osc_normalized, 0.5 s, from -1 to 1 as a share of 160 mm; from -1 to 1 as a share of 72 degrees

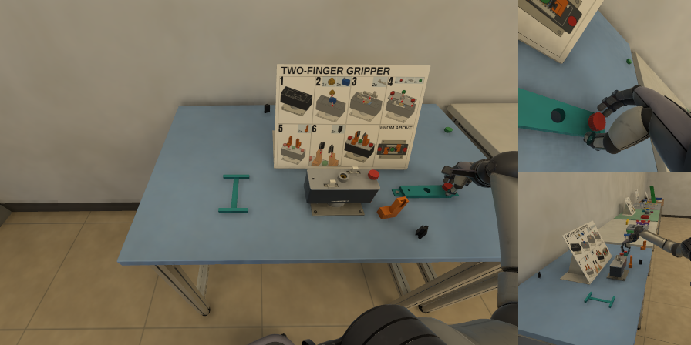R 309 -666 32, 0 -1 -100, 65 -76 1, 36, tips 13 15 104, 20 63 105, 5 64 105, -9 33 56. Base. Head -20 49. Camera 123 -30 540, 62 -22 -75, -34 -94 0

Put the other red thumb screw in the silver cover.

[0.000, 0.000, 0.000, 0.000, 0.000, 0.000, 0.48, 0.000, 0.033, 0.000, 0.000, -0.040, 0.000, 0.000, -0.049, 0.000, 0.000, 0.000, 0.000, 0.000, 0.000, 0.000, 0.000, 0.000]
